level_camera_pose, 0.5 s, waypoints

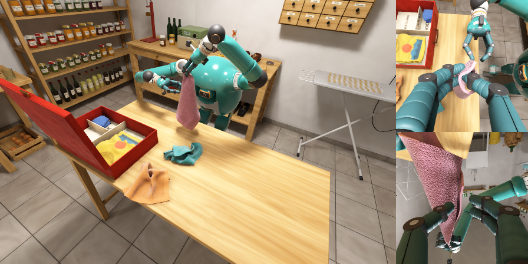R -82 496 988, 86 10 -50, 51 -1 86, 24, tips 0 -21 146, 12 19 147, -12 20 146. L -37 351 891, -51 81 30, 51 -1 86, 0, tips 0 5 145, 12 -3 146, -12 -5 147. Base. Camera 714, 3 63 78, 100 -5 0
R480624497586510450551499586024t500500500i500500500m500500500 L491588473449581530551499586000t500500500i500500500m500500500 B500500500

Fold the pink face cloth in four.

R482623496585518450551499586024 Lt500475484i500520488m500523487
